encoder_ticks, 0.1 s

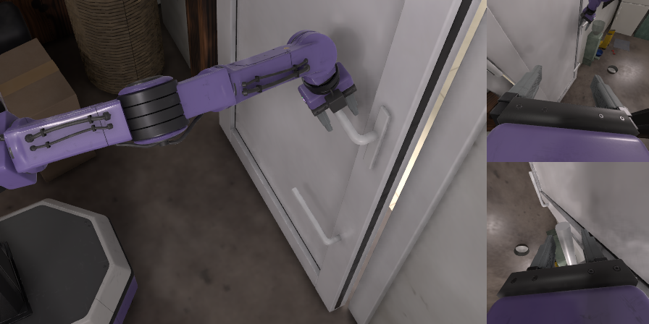R joints 112 21 35 55 102 62 -82, 720 -313 989, 34 -17 -93, 94 0 34, 50. L joints 126 98 75 109 -20 -76 142, 474 342 1219, 48 -77 -42, -88 -45 -17, 94. Torso joints 784. Camera 178 -910 2119, 24 45 -86, 89 -45 2
3326,2292,2442,2674,3212,2757,1110,50,3484,3164,2899,3286,1824,1180,3662,94,784

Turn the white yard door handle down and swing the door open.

3324,2290,2443,2670,3213,2759,1108,10,3484,3164,2899,3286,1824,1180,3662,94,784
